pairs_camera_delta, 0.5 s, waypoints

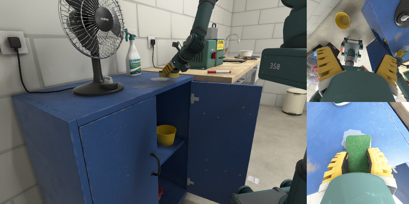R 86 -156 860, -47 46 75, 76 -23 61, 41. L -29 -298 300, 3 95 32, -14 -31 94, 87. Camera 592, -3 -95 -32

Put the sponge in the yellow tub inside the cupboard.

R: position x=+86 y=+19 z=-69 rotation rx=-8.1 ry=+13.0 rz=-7.8 grip=-4 | L: position x=+0 y=+0 z=+0 grip=+1
